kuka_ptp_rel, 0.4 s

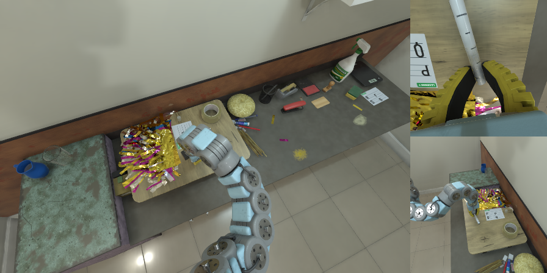R joints -2 6 31 29 70 -39 104, 550 -70 807, 1 -1 -100, -97 -24 -1, 13. Torso joints 246. Base. Camera 279 -22 1575, 42 -16 -89, -35 -94 0

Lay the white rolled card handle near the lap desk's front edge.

PTP_REL {A1 -1.16, A2 -1.36, A3 -0.24, A4 0.29, A5 -1.91, A6 1.08, A7 1.45}
GRIP(10.8)
